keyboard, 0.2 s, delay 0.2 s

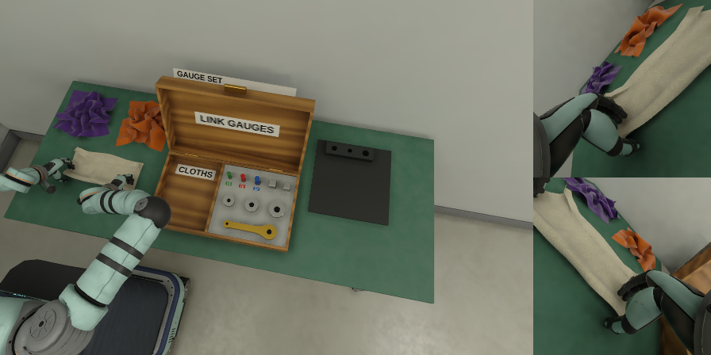R -521 1092 377, 0 100 0, 19 0 98, 40, tips 13 13 104, 18 66 105, 3 66 105. L -753 1093 440, 0 100 0, -19 0 -98, 40, tips 12 -13 105, 18 -66 105, 3 -65 105. Base. Camera 1107, 0 93 36, 100 0 0

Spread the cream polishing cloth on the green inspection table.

R> d1 w2 x11 thumb 0 1 0 index 0 -1 0 middle 0 -2 0 L> d1 f1 w2 x13 thumb 0 -2 0 index 0 2 0 middle 0 2 0
